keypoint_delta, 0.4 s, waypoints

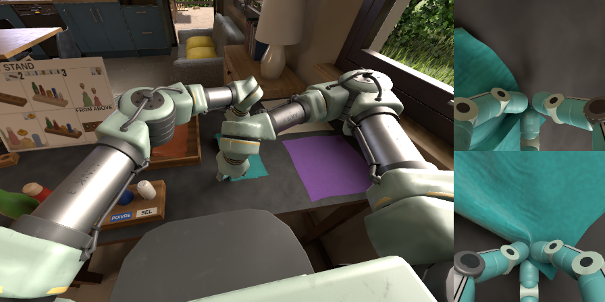R 8 458 314, -8 95 30, 21 31 -93, 5, tips 0 -9 146, 8 4 146, -11 6 146. L 24 461 537, -14 91 39, -30 -42 86, 5, tips 0 12 143, 10 -5 142, -8 -4 142. Base. Head -10 48. Camera 478, 0 75 66, 100 0 0

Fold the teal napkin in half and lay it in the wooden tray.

R499500500503502496501499504t500500500i500500500m500500500 L499500500496491517507509480t500507504i507495505m490494505 B500500500 E500500
